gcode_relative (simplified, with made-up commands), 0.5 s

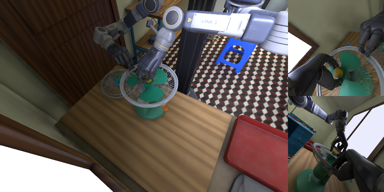R 431 -131 227, 17 63 -76, 19 74 65, 0, tips 14 41 123, 23 55 126, 4 56 125, -10 43 56, -22 41 51. L 464 0 254, 0 0 -100, -95 32 0, 35, tips 15 -21 125, 24 -72 125, 7 -72 125, -10 -40 66, -22 -39 59. Base. Camera 788 240 686, -44 -38 -82, -56 82 -8

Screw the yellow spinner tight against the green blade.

T1 G91 G1 X0.1 Y-0.7 Z-0.1 A0.0 B0.0 C0.0 S0.0
T2 G91 G1 X-0.2 Y-0.7 Z1.1 A-0.4 B-0.1 C53.2 S35.2
